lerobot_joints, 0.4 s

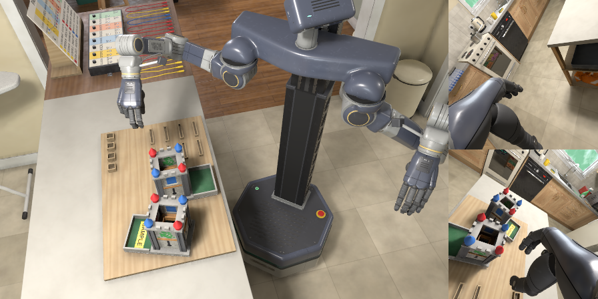R joints 96 89 -56 95 107 -90 -21, 380 -430 310, 1 0 -100, 91 42 1, 51, tips 15 14 124, 24 79 125, 6 79 125, -10 40 66, -21 39 60. L joints -78 -66 146 121 89 -113 5, 275 410 279, 0 0 -100, -100 0 0, 96, tips 15 12 123, 21 -106 124, 4 -106 125, -13 -107 122, -28 -104 102. Torso joints 546. Base. Camera 1043 268 1219, -56 -32 -77, -46 89 -3
{"right_j1.pos": 95.9, "right_j2.pos": 88.6, "right_j3.pos": -55.5, "right_j4.pos": 94.8, "right_j5.pos": 106.8, "right_j6.pos": -89.9, "right_j7.pos": -21.4, "right_grip.pos": 53, "right_thumb_x.pos": 15.3, "right_thumb_y.pos": 13.8, "right_thumb_z.pos": 124.1, "right_index_x.pos": 23.6, "right_index_y.pos": 79.3, "right_index_z.pos": 125.3, "right_middle_x.pos": 6.2, "right_middle_y.pos": 79.4, "right_middle_z.pos": 125.3, "right_ring_x.pos": -10.0, "right_ring_y.pos": 40.0, "right_ring_z.pos": 66.4, "right_little_x.pos": -21.3, "right_little_y.pos": 39.1, "right_little_z.pos": 60.0, "left_j1.pos": -77.7, "left_j2.pos": -65.9, "left_j3.pos": 146.5, "left_j4.pos": 121.2, "left_j5.pos": 89.5, "left_j6.pos": -112.9, "left_j7.pos": 4.9, "left_grip.pos": 100, "left_thumb_x.pos": 15.0, "left_thumb_y.pos": 12.0, "left_thumb_z.pos": 123.1, "left_index_x.pos": 21.1, "left_index_y.pos": -105.7, "left_index_z.pos": 124.2, "left_middle_x.pos": 4.0, "left_middle_y.pos": -106.2, "left_middle_z.pos": 125.3, "left_ring_x.pos": -12.5, "left_ring_y.pos": -106.9, "left_ring_z.pos": 121.5, "left_little_x.pos": -28.2, "left_little_y.pos": -104.4, "left_little_z.pos": 102.2, "t1.pos": 546.2, "forward.pos": 0.0, "left.pos": 0.0, "turn_left.pos": 0.0}

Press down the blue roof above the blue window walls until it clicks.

{"right_j1.pos": 97.6, "right_j2.pos": 88.1, "right_j3.pos": -56.0, "right_j4.pos": 94.6, "right_j5.pos": 107.3, "right_j6.pos": -90.3, "right_j7.pos": -23.3, "right_grip.pos": 53, "right_thumb_x.pos": 15.3, "right_thumb_y.pos": 13.7, "right_thumb_z.pos": 124.3, "right_index_x.pos": 23.7, "right_index_y.pos": 79.8, "right_index_z.pos": 125.3, "right_middle_x.pos": 6.3, "right_middle_y.pos": 79.1, "right_middle_z.pos": 125.2, "right_ring_x.pos": -10.0, "right_ring_y.pos": 40.0, "right_ring_z.pos": 66.7, "right_little_x.pos": -21.1, "right_little_y.pos": 39.1, "right_little_z.pos": 60.1, "left_j1.pos": -77.8, "left_j2.pos": -66.1, "left_j3.pos": 146.7, "left_j4.pos": 121.1, "left_j5.pos": 89.7, "left_j6.pos": -113.0, "left_j7.pos": 5.0, "left_grip.pos": 100, "left_thumb_x.pos": 15.0, "left_thumb_y.pos": 12.0, "left_thumb_z.pos": 123.1, "left_index_x.pos": 21.1, "left_index_y.pos": -105.7, "left_index_z.pos": 124.2, "left_middle_x.pos": 4.0, "left_middle_y.pos": -106.2, "left_middle_z.pos": 125.3, "left_ring_x.pos": -12.5, "left_ring_y.pos": -106.9, "left_ring_z.pos": 121.5, "left_little_x.pos": -28.2, "left_little_y.pos": -104.4, "left_little_z.pos": 102.2, "t1.pos": 545.0, "forward.pos": -0.1, "left.pos": 0.0, "turn_left.pos": 0.0}
